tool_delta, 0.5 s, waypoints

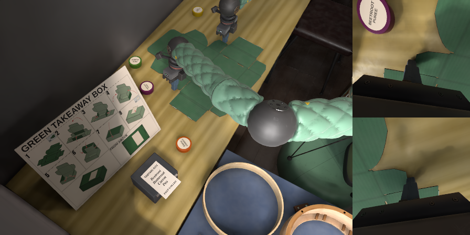R 238 962 1063, 7 99 10, 59 -12 80, 0. L -9 962 769, -9 99 -9, 69 13 72, 0. Camera 976, 0 84 54, 100 0 0

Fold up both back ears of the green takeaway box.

R497499482523521508501 L497502481478522492501
